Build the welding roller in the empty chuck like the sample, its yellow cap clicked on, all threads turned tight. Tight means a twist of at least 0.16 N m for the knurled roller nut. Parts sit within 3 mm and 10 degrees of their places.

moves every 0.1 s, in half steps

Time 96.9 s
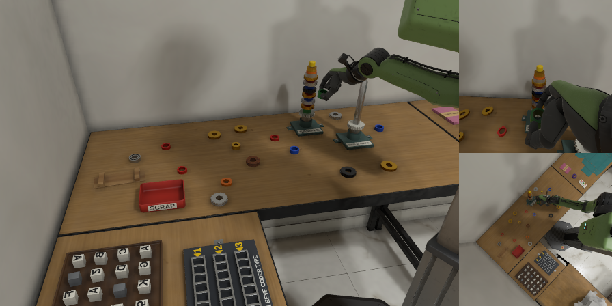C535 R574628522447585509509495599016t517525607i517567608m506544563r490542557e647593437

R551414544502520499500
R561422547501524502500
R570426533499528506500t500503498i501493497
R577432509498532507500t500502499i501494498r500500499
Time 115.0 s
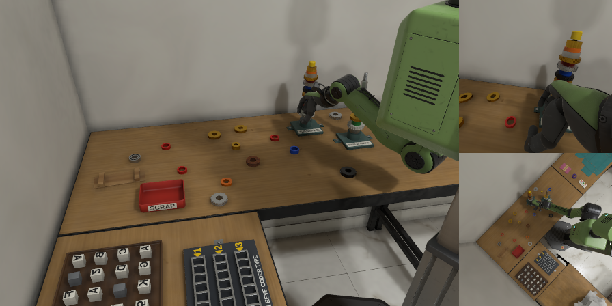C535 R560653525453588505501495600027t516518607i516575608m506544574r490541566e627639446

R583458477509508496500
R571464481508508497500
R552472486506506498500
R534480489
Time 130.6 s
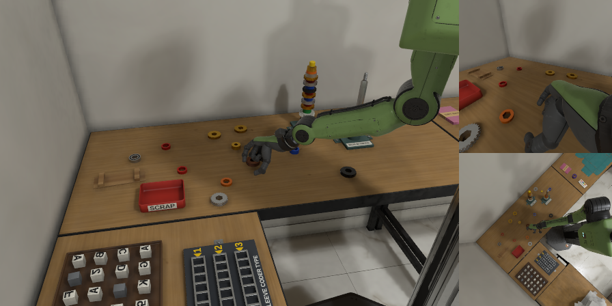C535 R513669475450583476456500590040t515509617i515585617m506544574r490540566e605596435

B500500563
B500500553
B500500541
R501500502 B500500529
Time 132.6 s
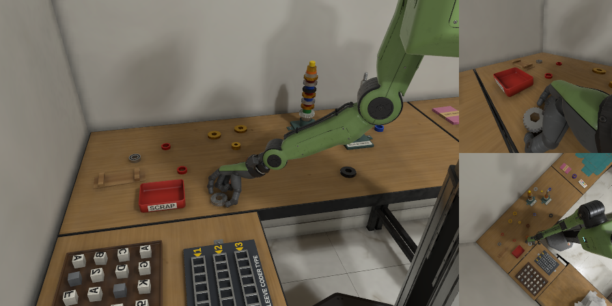C535 R489677446458583463434500575040t515509617i515585617m506544574r490540566e584594434

R499510498t500502500i500497500
R498510497t500506499i501494499m500500498r500500499
R496510495t499502499i500499500m499500500r500500501
R498512497t499505499i501496498m500500499r500500499
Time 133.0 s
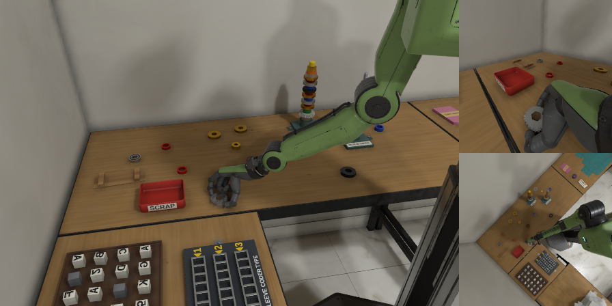C535 R489678446457583463434499575034t517512614i516580615m506544573r490540565e582594435

Rt499509499i501492498m500500497r500500497
Rt499512499i501490497
R501506502m500500497r500500497
R501496502t498509498m500500497r500500497
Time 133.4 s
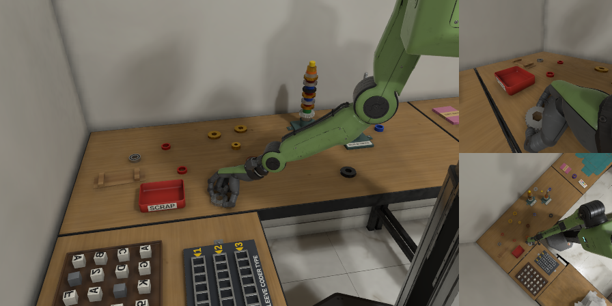C535 R488678445458583463434500575029t518516613i516575613m506544570r490540562e581594435

R501484502i501494498m500500497
R501466502500500500500i501493497m500500497r500500497
R501454502t501507498m500500497r500501497
R503456500m500500497
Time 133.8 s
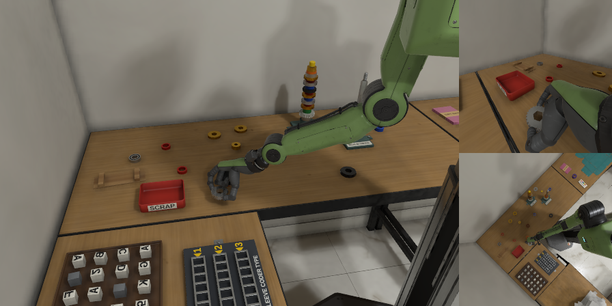C535 R488671446458583463434500575028t515517612i516576612m506544566r490541558e586595433

R500466500i501493497m500500497r500501498
R499480498
Rt501508498m500501498r500501498
hold
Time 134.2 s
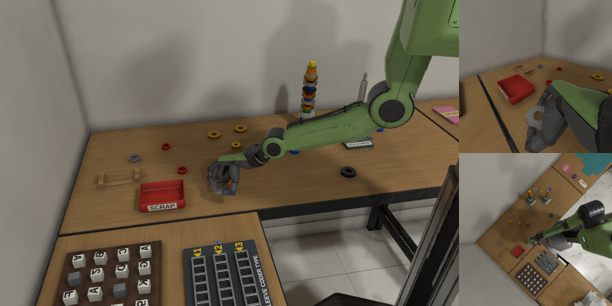C535 R488668446458583463434500575028t516517612i516576611m506544563r490542556e589595432

R500500500
hold
B500500494
B500500482
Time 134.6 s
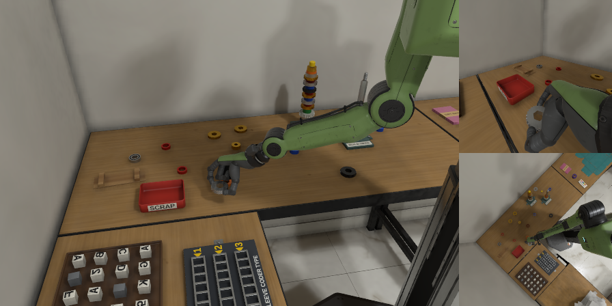C535 R489668447458583463435500576028t516517612i516576611m506545562r490542556e589595432

B500500467
R502498503 B500500454
B500500444
B500500435
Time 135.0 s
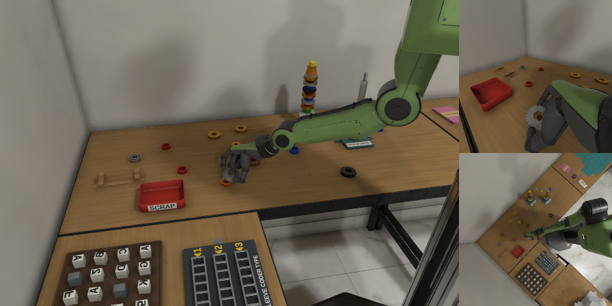C535 R496667460454583469444500583028t516517612i516576611m506545562r490542556e595595433

B500500428
R500500500 B500500424
B500500423
B500500424
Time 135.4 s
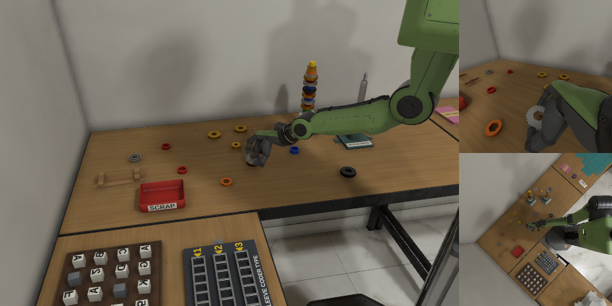C535 R517668484447583481466500594028t516517612i516576611m506545562r490542556e604595434

Rt501508498r500501500 B500500427
B500500433
B500500441
B500500451
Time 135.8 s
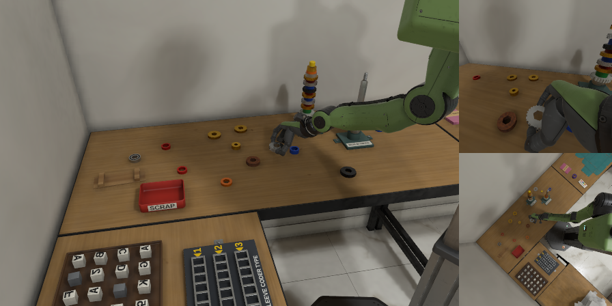C535 R536668499445583491485500599028t517517611i516576611m506545562r490543556e613595433

B500500463
B500500476
R499500498 B500500490
hold
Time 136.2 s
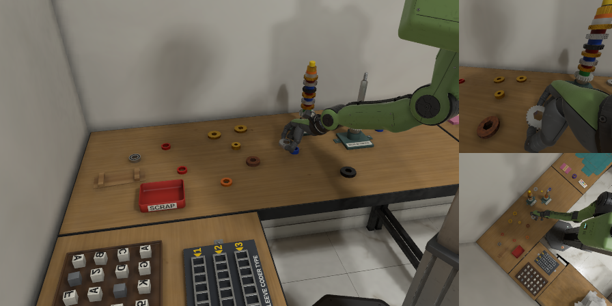C535 R543668503444583495491500600028t517517611i516576611m506545562r490543556e616595432

hold
hold
hold
R522478516500506500500
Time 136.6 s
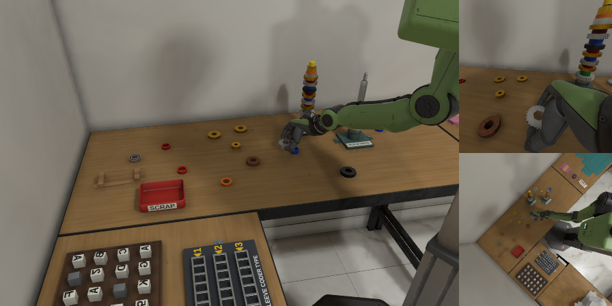C535 R543667503444583495491500600028t517517611i516576611m506545562r490543556e616595432

R545456529498510501500
R558436537498512501500
R559424535499512498500t501507498i500493498
R555414533498508494500
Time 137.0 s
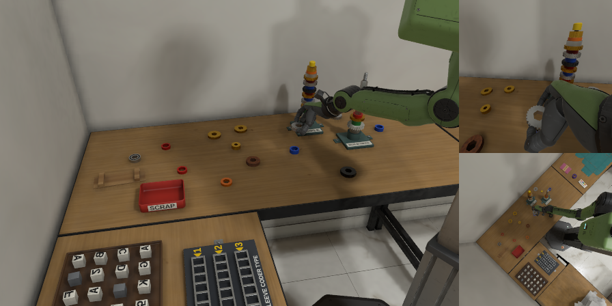C535 R555653511444583498499501600028t517517611i516576611m506545562r490543556e626596431

R553408530497506490500
R554408525496506488500
R554406522498506487500
R558410524500508487500
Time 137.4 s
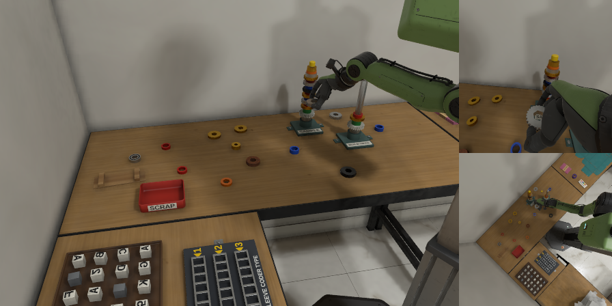C535 R567634516452588499504503600028t517517611i516576611m506545562r490543556e636595434

R562416529506510491500
R561422541509514498500
R560430553514518505500
R561438561517520512500
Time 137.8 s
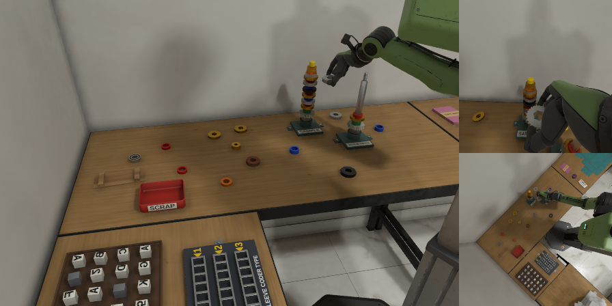C535 R580618525452587511516496599028t517517611i516576611m506545562r490543556e649591442

R566442561516518515500
R573442547514518515500
R580444530508518511500
R579460505500518507500
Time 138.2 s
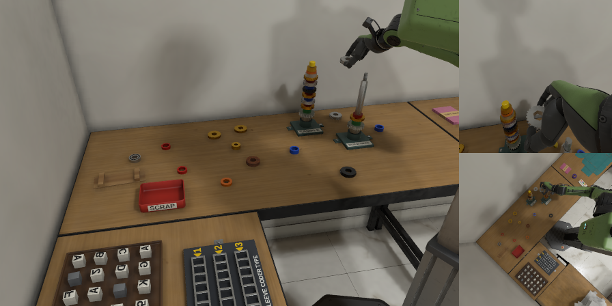C535 R596606534447581525529490595028t517517611i516576611m506545562r490543556e671580453

R571480484494518505500
R555504473488516501500
R539520473487512500500
R524528479490506500500
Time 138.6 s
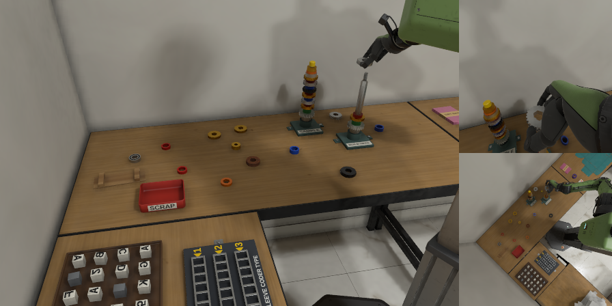C535 R606607530448582524538497592028t517517611i516576611m506545562r490543556e684567455

R513530488494502499500
R507532492496498498500
R504534495497494500500
R500534497500494500500
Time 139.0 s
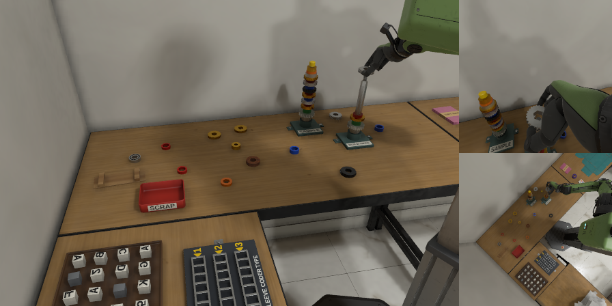C535 R608615528448583521537500593028t517517611i516576611m506545562r490543556e685568452

R500532497500494500500
R500530500500492500500
R500532500500492500500
R500534500500494500500
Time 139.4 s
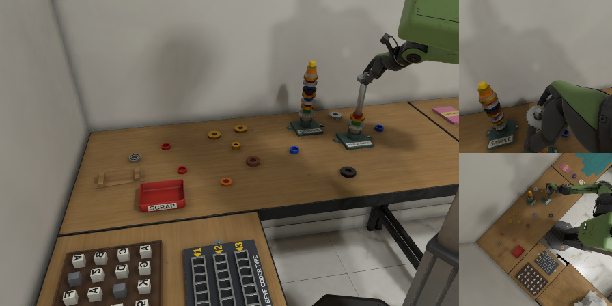C535 R608622528447583518532500595028t517517611i516576611m506545562r490543556e683571449

R500538500499496498500
R500552500499496498500
R499564498498496501500
R500570500498496501500
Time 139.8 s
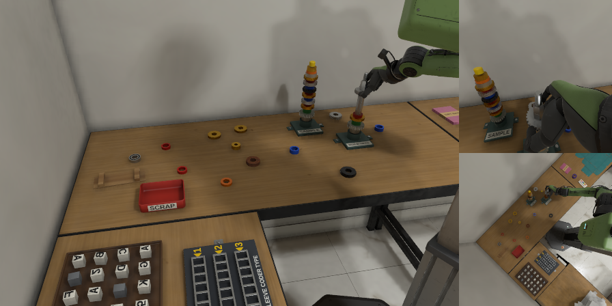C535 R608634528446583516529501596028t517517611i516576611m506545562r490543556e678576445

R500572500
R500572500499498498500
R500566500500498500500
R500550500
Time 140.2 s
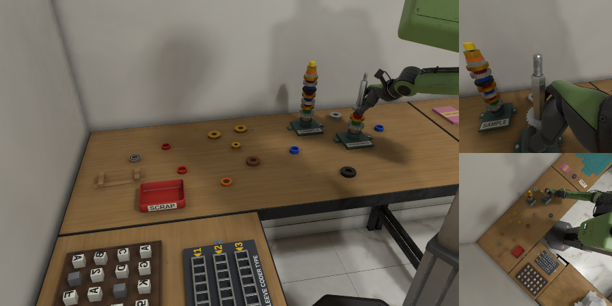C535 R608649527446583514527501596028t517517611i516576611m506545562r490543556e670583441

R500532500500500500500
R499516498
hold
hold
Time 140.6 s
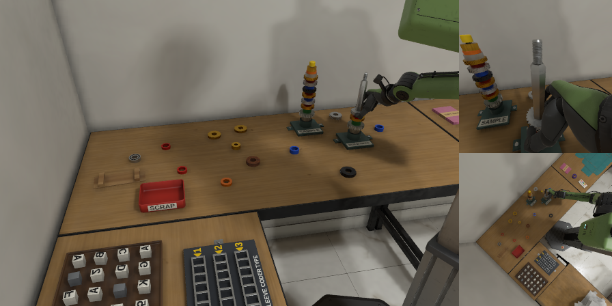C535 R608652527446583514527501596028t517517611i516576611m506545562r490543556e667584441

hold
Rt500506499i500495499
R500504497500500500500t500502500i500498500
Rt500499501i500501501
Rt500498504i500502504
Rt500498505i500502505
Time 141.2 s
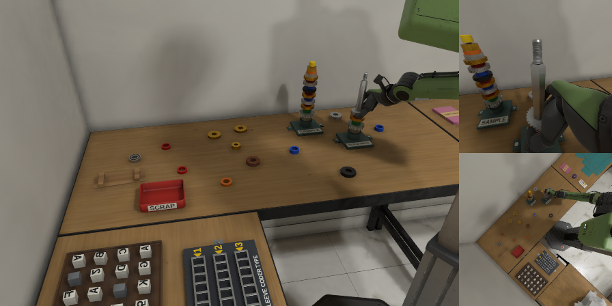C535 R608652527446583514527501596031t517515612i515578613m506545562r490543556e667584441

Rt499499504
R503502498t500499501
R522498493
R546494488
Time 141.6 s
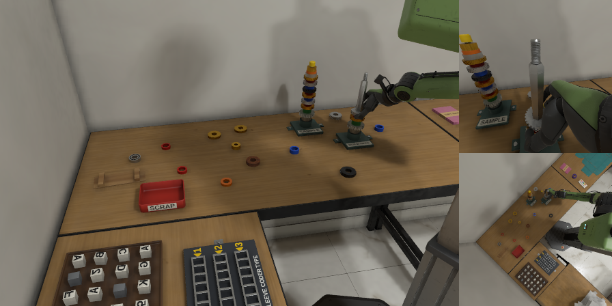C535 R609652527446583514527501596033t517514616i515579616m506545562r490543556e669583441

R569496488t500499500i500501500m500499502r500499502
R582506493497502500500t499499496i500501494m500499512r500497511
R587528512498506497500t499502492i500500493r500497510
R583546530499510496500i500499492
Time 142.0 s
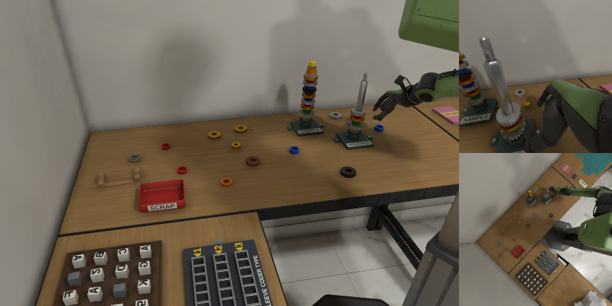C535 R626653526447583514528502596032t517514612i516579611m506543572r490540564e679576443

R577554542499514496500t500503495i501497496
R575554543499516496500t500501499i500501500
R567548539499514496500t500503499i500498499m500500499
R558540534501512494500t500502499i500498500m500499500
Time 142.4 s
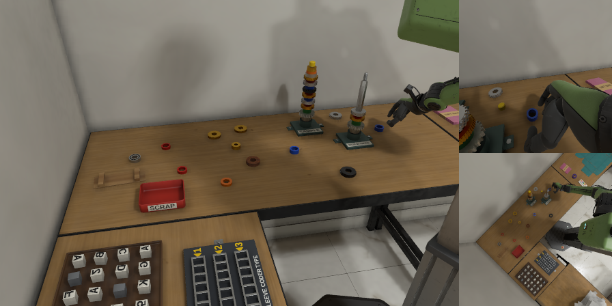C535 R642665534451585519538502592029t516517607i516578608m506544574r490540566e675578448

R545528526500510497500t500504499i501496499m500500499r500500499
R530518517500508497500t500500499i500499500m500500501r500500501
R516510511t500499500r500500501
Rr500500501
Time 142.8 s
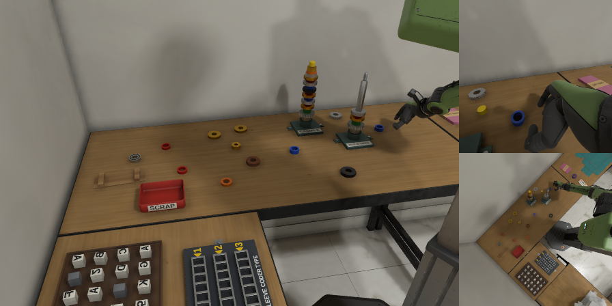C535 R649669538453586522543501590026t516519606i516575607m506544574r490540566e671580452

hold
hold
hold
R477506512
R455512524
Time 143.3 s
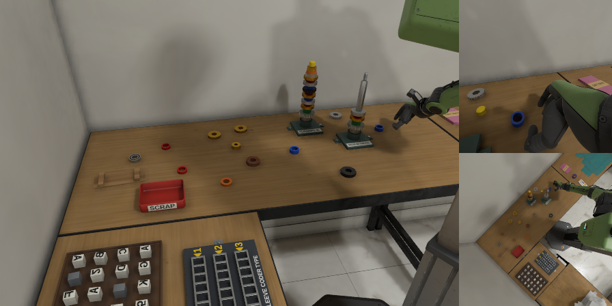C535 R648670539454586522543500590026t516518606i516575607m506544575r490540567e669580453

R448522527500502500500
R457528523
R471528515
R486526508
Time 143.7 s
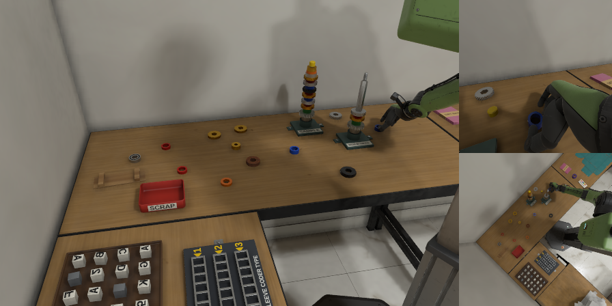C535 R638675544454586523544500590026t516518606i516575607m506544575r490540567e657585458

R495520504500502500500
R497516502
R500510500
R500506500
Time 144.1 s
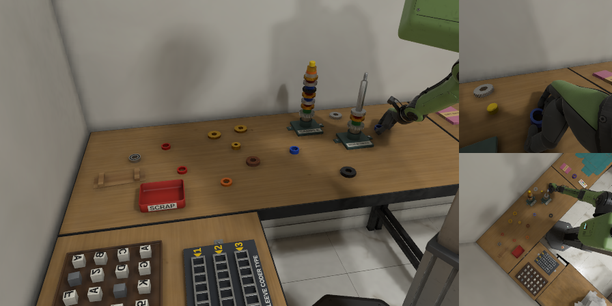C535 R638678545454586523545500589026t516518606i516575607m506543574r490540567e652585461

R500506497
hold
hold
Rt501508500i501492500
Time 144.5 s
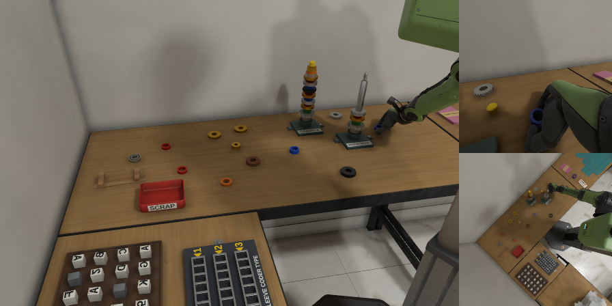C535 R638678545454586523545500590026t516518606i516575607m506544573r490540567e652585462

Rt501512500i501488500
Ri501488500
Rt500499500i501495500m500500501
Ri500498498r500500499
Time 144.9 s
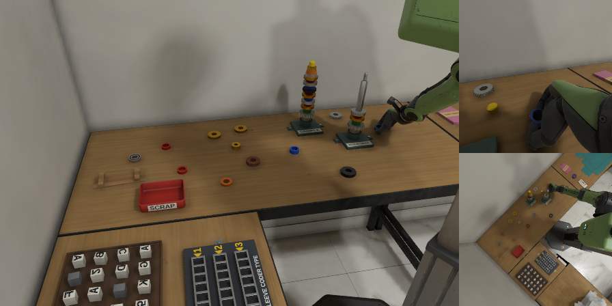C535 R638678545454586523545500590017t517523607i517567608m506544573r490540567e652585462

Rt500502498i501495497m500500498r500500497
Rt500507497i501493496m500500497
R500504497m500500497r500500497
R502498499t500509497i502490497m500500497r500500497
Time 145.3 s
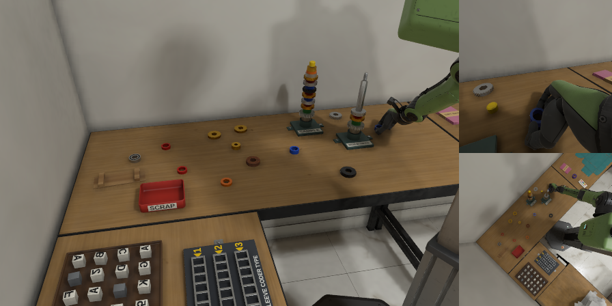C535 R638679545454586523545500589016t518524606i517567607m506544570r490540563e652585462

R500486500i502489497m500500497r500500497
R501472502i502489496m500500497r500500497
R502460499m500500497r500500497
R500456497
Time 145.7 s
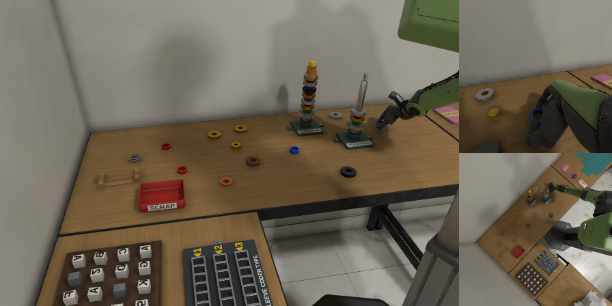C535 R638673545454586523545500589015t518525607i518567608m506544566r490540559e658584458

R499460498m500500497r500501497
R497472500
R499488498500498500500
Rm500501499r500501499
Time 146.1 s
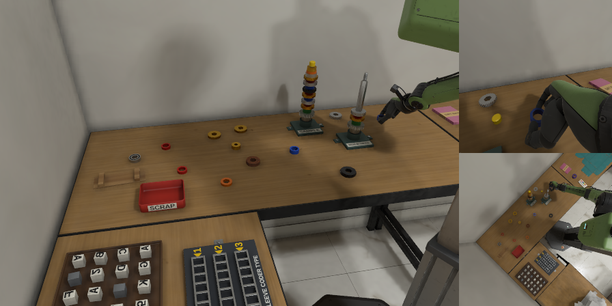C535 R638668545454586523544500590015t518525607i518567608m506544563r490541557e664583455

hold
hold
R492472516501502502500r500501499
R486442531504504502500
R482418539506504501500
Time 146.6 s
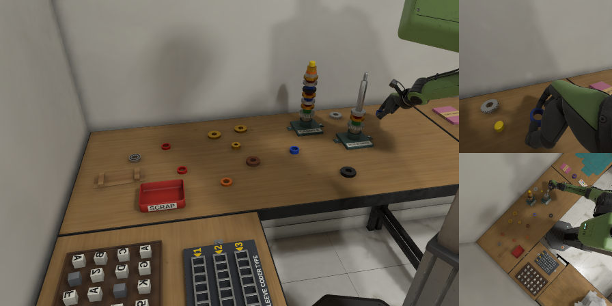C535 R636662548454585524545499589016t518525607i518567608m506545563r490543555e666581456

R476410538506506501500
R466404531504506502500
R456404521504506502500
R447406510503504500500
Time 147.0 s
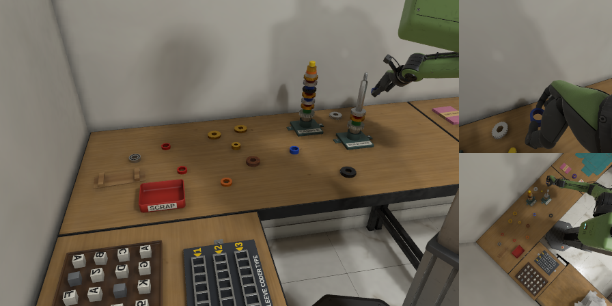C535 R631645554454584529549497587016t518525607i518567608m506545563r490543555e673576458

R443408501502504499500
R444406495503504500500
R449406489504504502500
R454410475502504503500
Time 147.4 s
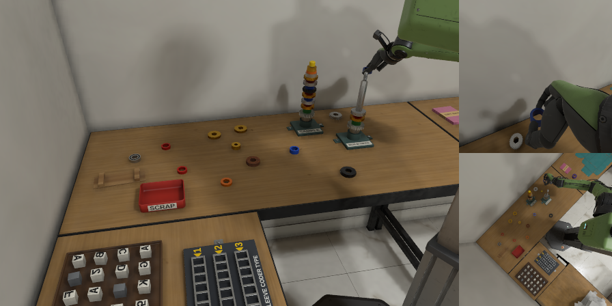C535 R618622554455583533552495585016t518525607i518567608m506545563r490543555e675573461

R455416461501504502500
R460432437497502500500
R465448421493502500500
R477466417492500499500
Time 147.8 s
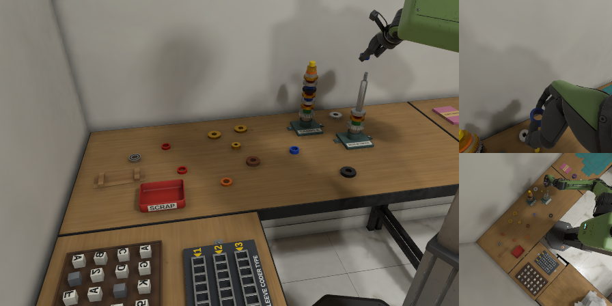C535 R610607542455583533554496584016t518525607i518567608m506545563r490543555e677572460

R489480423490498497500
R494490439
R496494458494498499500
R498498477
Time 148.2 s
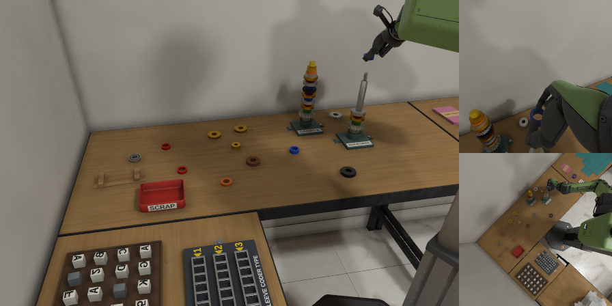C535 R609603529456585528554500584016t518525607i518567608m506545563r490543555e680571456

hold
hold
R500502500
R500502500
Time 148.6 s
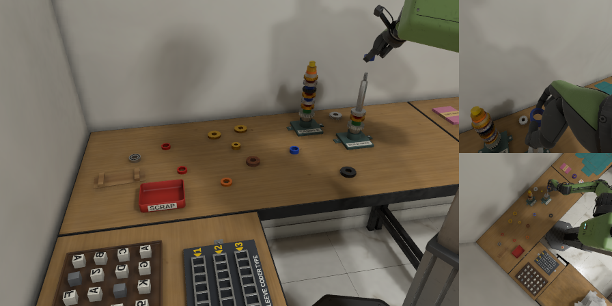C535 R609603528456586527553500585016t518525607i518567608m506545563r490543555e680571456

R500506500e500508500
R500516500i502488494e498518501
R500528500e500530500
R500538500e499540498
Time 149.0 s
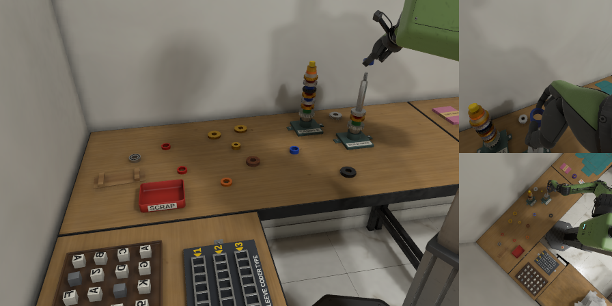C535 R609608528456586527553500585016t518525607i518567608m506545563r490543555e680574456

R499548498e498546497
R499558498e496550495
R499556498e496550495
R499548498e499546498
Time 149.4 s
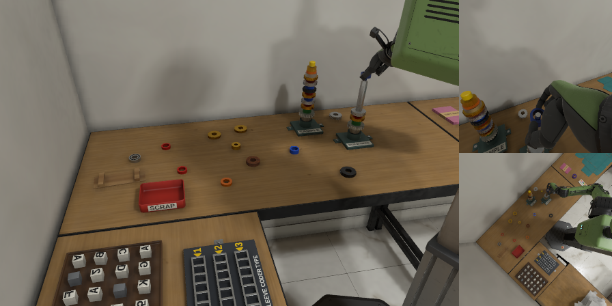C535 R609618528456586527553501585016t518525607i518567608m506545563r490543555e680585455

R499544498e500546500
R500544500e500546500
R500544500e498546501
R500546500e499546498
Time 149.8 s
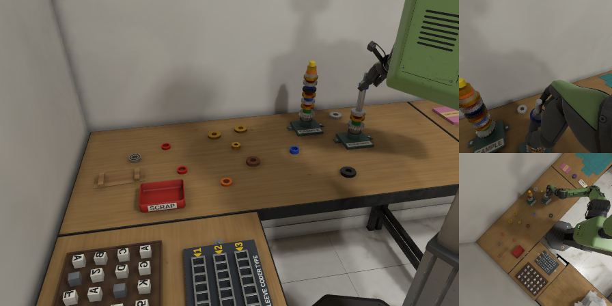C535 R609629528456586527553501585016t518525607i518567608m506545563r490543555e680595455

R499546498e499546498
R499548498e499546498
R499548498e499548498
R500546500e499546498
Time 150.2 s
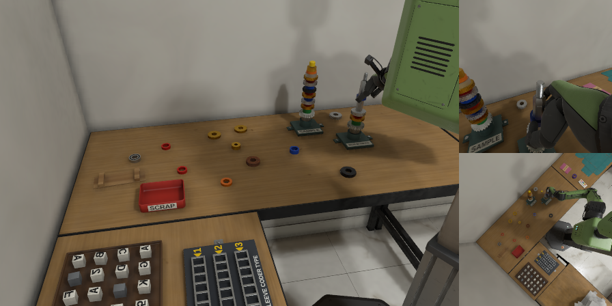C535 R609639528456586527553501585016t518525607i518567608m506545563r490543555e680605455

R500546500t500507498e500546500
R500544500e498546501
R499540498e498544501
R499528498e500538503
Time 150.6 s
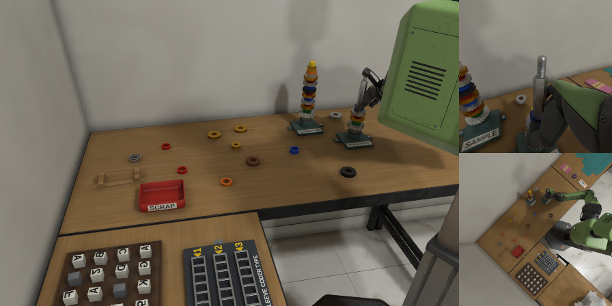C535 R609647528456586527553500585016t518525607i518566608m506545563r490543555e680614456

R499516498e500522503
hold
hold
hold
hold
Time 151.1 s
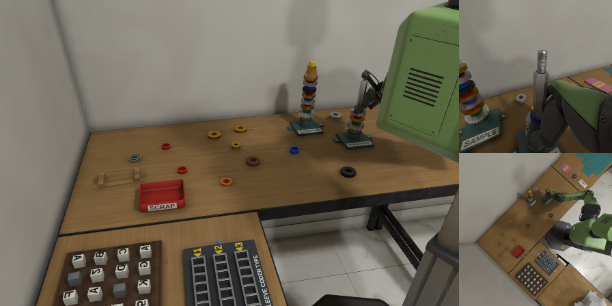C535 R608649528456586528553500585016t518525607i518566608m506545563r490543555e680617456

Rt500504498i501493497
Rt500501500i500499500
Rt500499500i500501500
Rt500497500i500502500
Rt499496500i500503500
